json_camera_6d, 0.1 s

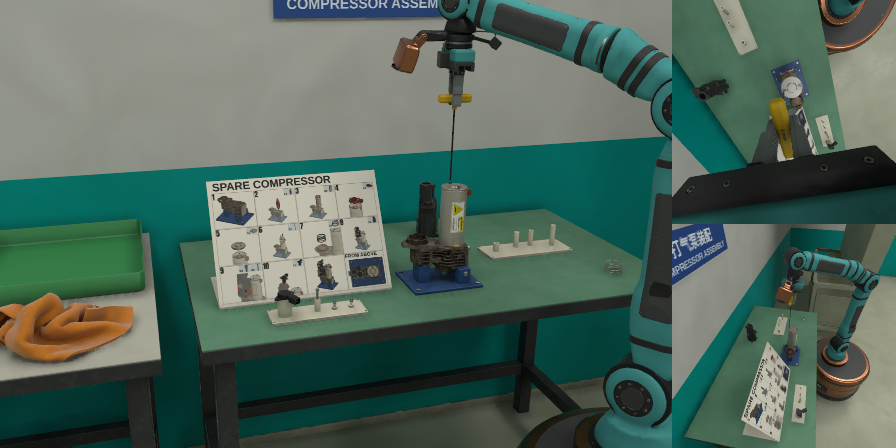R 281 -291 1647, -1 95 33, 15 32 -93, 17. Camera 1444, 0 -95 -32
{"arm": {"position": [0.281, -0.291, 1.647], "rotation": [0.989, -0.040, 0.144, 0.149, 0.323, -0.935], "gripper": 0.017}}

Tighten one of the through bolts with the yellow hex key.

{"arm": {"position": [0.281, -0.292, 1.647], "rotation": [0.687, -0.226, 0.690, 0.726, 0.225, -0.649], "gripper": 0.000}}
